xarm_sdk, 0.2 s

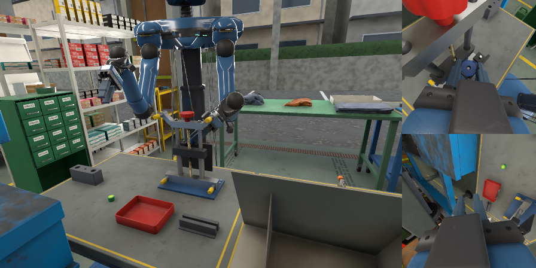R 622 -263 1122, 73 -6 -68, -68 6 -73, 22. L 571 63 937, 20 -76 -62, -98 -22 -4, 34. Base. Camera 1414 147 1231, -95 -6 -31, -5 100 -4
right.set_servo_cartesian([621.7, -262.7, 1121.7, -133.2, 0.1, -94.8])
right.set_gripper_position(198)
left.set_servo_cartesian([570.9, 63.4, 937.2, -175.9, -51.5, -80.6])
left.set_gripper_position(310)
base.move(0.0, 0.0, 0.0)

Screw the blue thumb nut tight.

right.set_servo_cartesian([621.4, -263.5, 1121.7, -133.2, 0.2, -94.8])
left.set_servo_cartesian([570.4, 62.2, 936.8, -176.0, -51.5, -86.1])
left.set_gripper_position(221)
base.move(-0.2, 0.0, 0.0)
